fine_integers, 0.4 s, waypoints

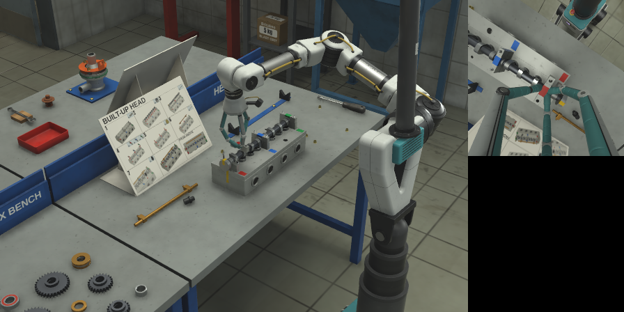R 562 109 173, 1 -11 -99, -14 98 -11, 8, tips 0 -15 199, 4 7 197, -6 6 197. Base. Camera -777 1517 1388, 58 -60 -54, -72 -69 -2
56248,10868,17261,2226,-31273,1660,810,0,-1485,19947,428,660,19749,-581,638,19733,0,0,0

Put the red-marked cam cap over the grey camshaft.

57652,14670,16942,1521,-31405,1682,0,0,138,19391,-426,-673,19245,375,-471,19233,0,-15,-1
